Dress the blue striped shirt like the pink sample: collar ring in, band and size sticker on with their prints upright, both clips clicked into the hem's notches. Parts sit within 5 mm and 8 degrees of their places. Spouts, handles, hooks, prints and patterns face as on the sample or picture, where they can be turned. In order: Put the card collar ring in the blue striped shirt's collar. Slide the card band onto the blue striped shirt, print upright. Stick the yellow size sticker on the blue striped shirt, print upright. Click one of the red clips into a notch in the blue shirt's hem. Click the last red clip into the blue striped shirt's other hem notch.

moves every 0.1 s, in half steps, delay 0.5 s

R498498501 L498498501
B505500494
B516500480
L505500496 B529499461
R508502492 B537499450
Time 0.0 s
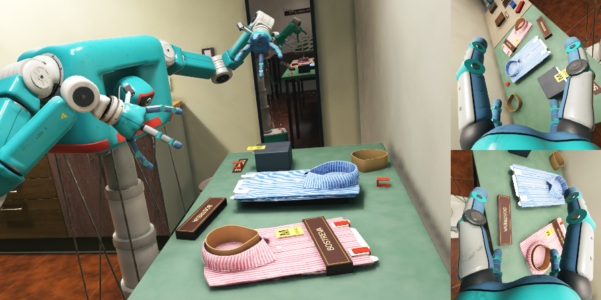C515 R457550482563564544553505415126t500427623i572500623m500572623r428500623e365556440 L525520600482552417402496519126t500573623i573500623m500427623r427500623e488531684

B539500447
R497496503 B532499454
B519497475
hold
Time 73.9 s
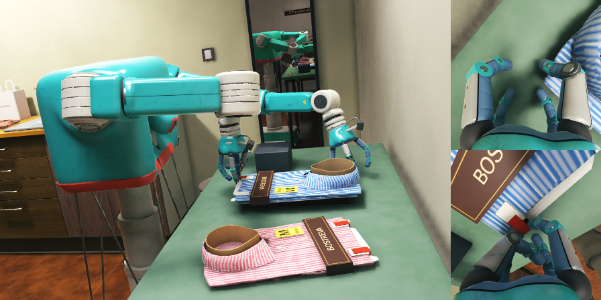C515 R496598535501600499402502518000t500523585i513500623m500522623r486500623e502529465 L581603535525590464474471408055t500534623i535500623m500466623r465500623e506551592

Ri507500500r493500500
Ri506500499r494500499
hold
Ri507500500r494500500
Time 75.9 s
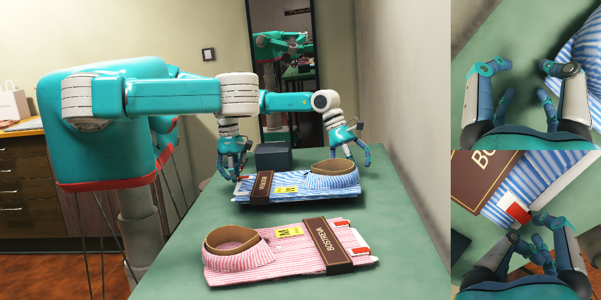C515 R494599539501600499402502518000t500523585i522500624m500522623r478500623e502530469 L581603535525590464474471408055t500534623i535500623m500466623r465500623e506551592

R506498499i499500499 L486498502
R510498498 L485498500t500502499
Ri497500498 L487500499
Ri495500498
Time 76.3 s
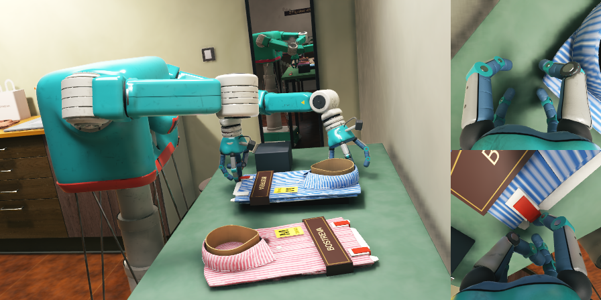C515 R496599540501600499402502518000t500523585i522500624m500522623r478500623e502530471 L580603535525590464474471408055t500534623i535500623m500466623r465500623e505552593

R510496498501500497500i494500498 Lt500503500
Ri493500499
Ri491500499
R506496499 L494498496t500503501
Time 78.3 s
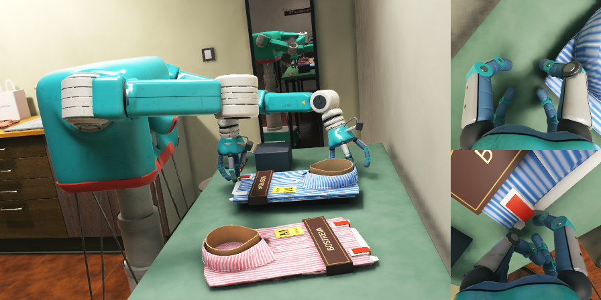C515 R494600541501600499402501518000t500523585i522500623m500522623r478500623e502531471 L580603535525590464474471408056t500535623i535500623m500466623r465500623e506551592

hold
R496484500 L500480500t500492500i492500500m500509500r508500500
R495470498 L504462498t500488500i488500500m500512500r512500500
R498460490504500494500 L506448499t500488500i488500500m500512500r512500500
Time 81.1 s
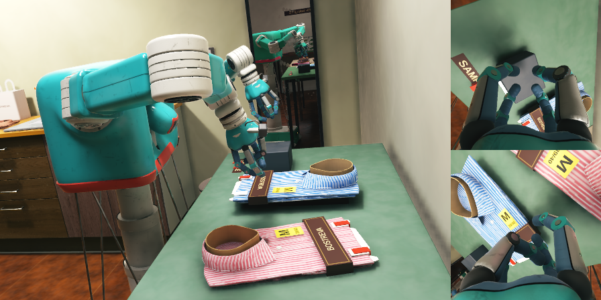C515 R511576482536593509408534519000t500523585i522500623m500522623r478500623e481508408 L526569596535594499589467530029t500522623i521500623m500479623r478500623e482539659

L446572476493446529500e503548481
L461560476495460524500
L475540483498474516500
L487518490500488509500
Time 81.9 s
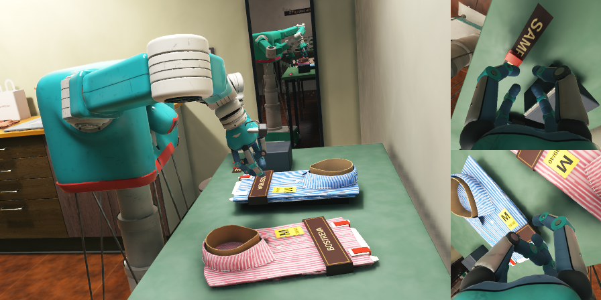C515 R511576482537593509408534519000t500523585i522500623m500522623r478500623e481508408 L500593593501600500534499594029t500522623i521500623m500479623r478500623e475551660

Li488500494
L498498501i488500494
Li488500493
Li489500493
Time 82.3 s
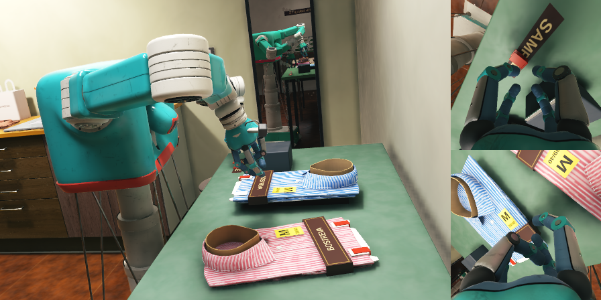C515 R511576482537593509408534519000t500523585i522500623m500522623r478500623e481508408 L500594593500600500533500594029t500522623i521500623m500479623r478500623e475552659

Li489500492
Li490500492
Li490500491
Li491500491
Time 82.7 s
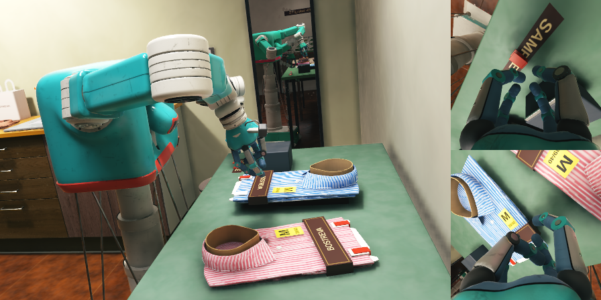C515 R511576482536593509408534519000t500523585i522500623m500522623r478500623e481508408 L500594593500600500533500594029t500522623i509500618m500479623r483500623e475552659

Li492500490
Li492500490
L497500499i493500490
L495514498499496498500i494500490
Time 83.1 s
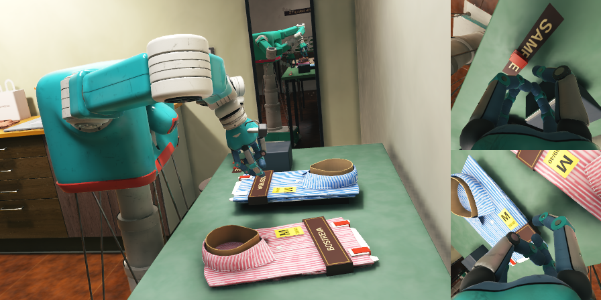C515 R511576482537593509408534519000t500523585i522500623m500522623r478500623e481508408 L500594593500600500533500594029t500522623i496500609m500479623r483500623e475552660

L493530499499492498500i496500492
L493536499500494500500i498500493
L496534500500496500500i499500495
L497530499i500500495
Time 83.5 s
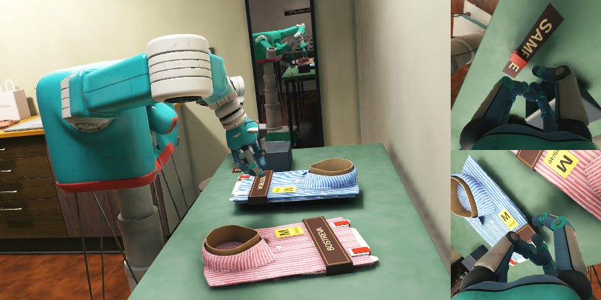C515 R511576482537593509408534519000t500523585i522500623m500522623r478500623e481508408 L500594593500600500533500594029t500522623i486500598m500479623r483500623e475552660

L498522501i500500495
L500510500
Li501500496
Li501500496
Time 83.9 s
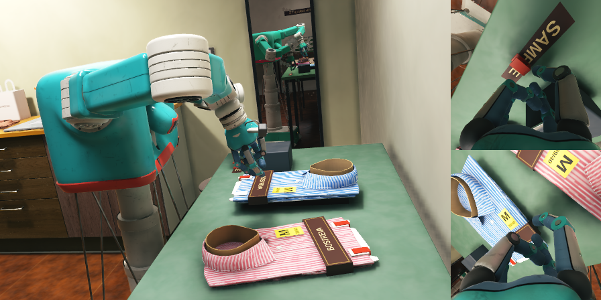C515 R511576482537593509408534519000t500523585i522500623m500522623r478500623e481508408 L499601593500600500530500596029t500522623i482500588m500479623r483500623e473555659

Li501500496
Lt500492500m500506501
hold
Lt500493500
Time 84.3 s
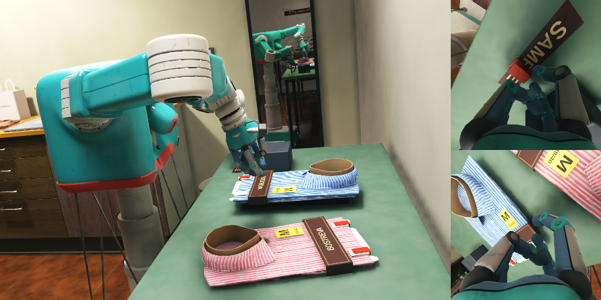C515 R511576482537593509408534519000t500523585i522500623m500522623r478500623e481508408 L499605593500600500529500596029t500522623i482500583m500479623r483500623e471558659

Lm500505499
hold
Lt500499500m500504499
Lt500498499m500505498
Lt500496499m500506498
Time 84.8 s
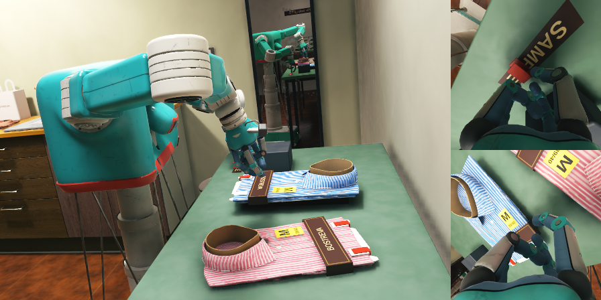C515 R511576482537593509408534519000t500523585i522500623m500522623r478500623e481508408 L499605593500600500529500596021t500517623i483500579m500482624r483500623e471558659

Lt500495498m500507498
Lt500493497m500508497
hold
hold
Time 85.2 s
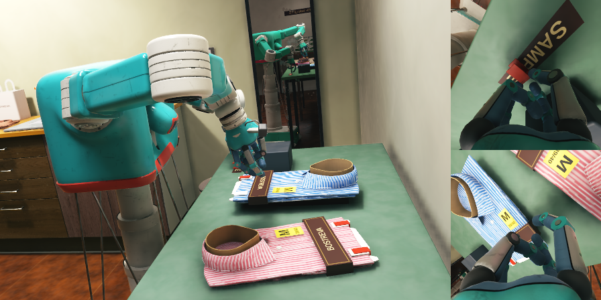C515 R511576482537593509408534519000t500523585i522500623m500522623r478500623e481508408 L499605593500600500529500596016t500515624i483500579m500485624r483500623e471558659

R500498500503508501500t500491516i498500500m500498500r502500500 L497480503500506500500
R502498499507516501500t500464534i506500500m500506500r494500500 L496462506500516500500
R505498498512528502500t500444536i513500500m500513500r487500500 L494464511500538500500
R512498497515538504500t500452523 L489476516500558500500
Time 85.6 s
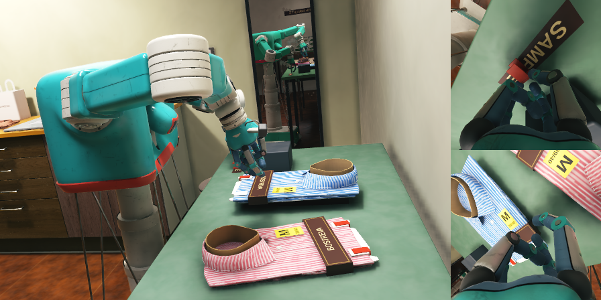C515 R511576482537593509408534519000t500523585i522500623m500522623r478500623e481508408 L499605593500600500529500596014t500513623i483500579m500486624r483500623e471558659

R519498498518546505500t500475508 L485486506500568500500
R527498497519550505500t500489501 L485492491500572500500
R541498495520552502500 L486494473500572500500
R550498494520552502500 L484496459500572500500
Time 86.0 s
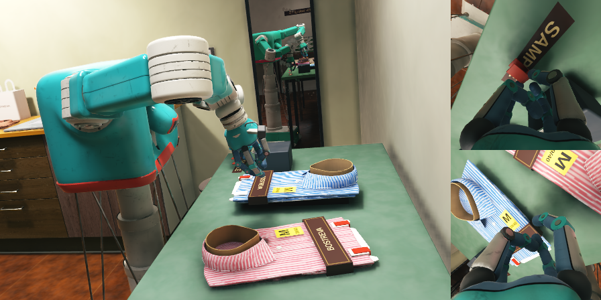C515 R512576482536593509410533528004t500506608i523500623m500523623r477500624e481509408 L499600594500600500538500593014t500513623i483500579m500486624r483500623e472555660

R561500495519552503500e511506510 L483496451500572500500
R571502493519552505500e516512517 L482494444500572500500
R580508493520550506500e517522519 L483494440500572500500
R586518491520548506500e521526523 L481494436500572500500e553514442
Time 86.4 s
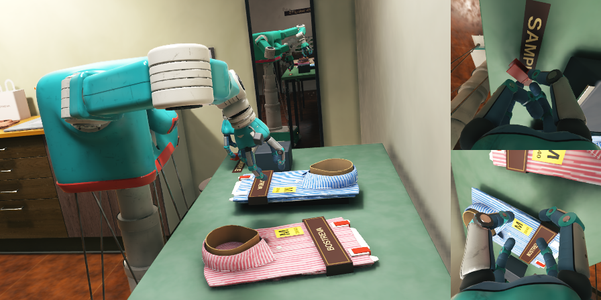C515 R517576481536593509425523562053t500468623i534500623m500534623r466500624e481511408 L496598594500600500579500562014t500513623i483500579m500486624r483500623e472550662

R588524492517544510500 L479494433500572500500e553504436
R589522494518542512500 L482492429499572498500e559480431
R584532492517538514500 L481496426500572500500e558484422
R584534492515534513500 L481494421500572500500e550494415
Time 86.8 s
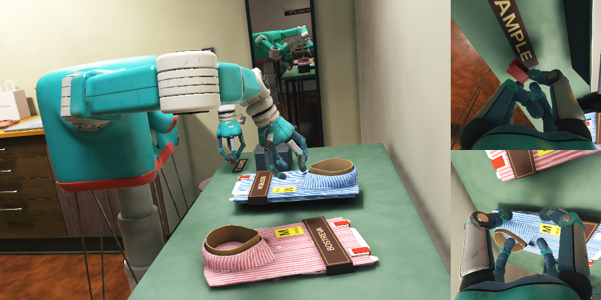C515 R532576480537593508456509589055t500466623i535500623m500534623r465500624e484514410 L492597582500600500599500511014t500513623i483500579m500486624r483500623e480552654

R577530492510530513500 L480494415498572501500
R567526493510526513500 L478494409498572501500
R548518494508518508500 L477494403500572500500
R529512496504512505500 L478494394500570500500
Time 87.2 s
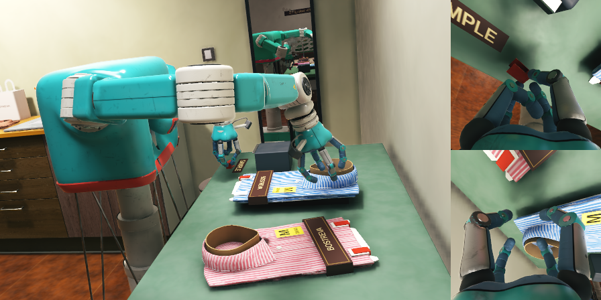C515 R554584478530595511491491599055t500466623i535500623m500534623r465500624e491522419 L488597565500600500587500450014t500513623i483500579m500486624r483500623e496552635

R514504498 L479492387500568500500
L478494385500566500500
R497496499 L480496389497560499500
L483498396497550499500
